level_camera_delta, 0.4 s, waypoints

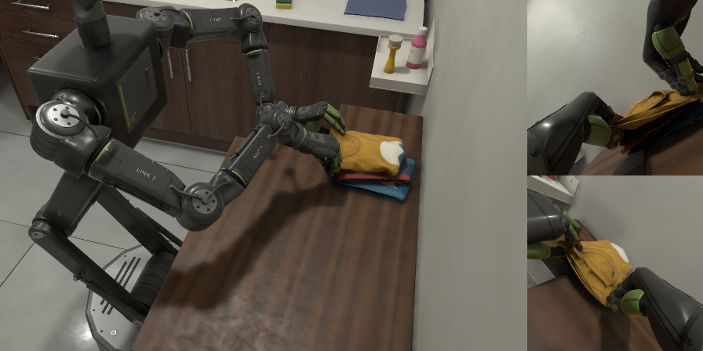R 181 876 944, 24 97 2, 97 -25 8, 0, tips 16 43 125, 22 50 126, 3 51 128, -13 47 122, -27 49 110. L 227 867 1079, 84 47 -27, -45 88 15, 2, tips 15 -36 125, 20 -53 126, 4 -51 127, -12 -47 122, -28 -49 110. Base. Camera 933, 0 70 72, 100 -1 0

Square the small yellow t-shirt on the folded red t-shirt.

R501496500500500500500t501519493i498490496m501492496r500501500l500500500 L500501500500500500498t502480493i500514494m500506497r500500500l500500500 B500500500
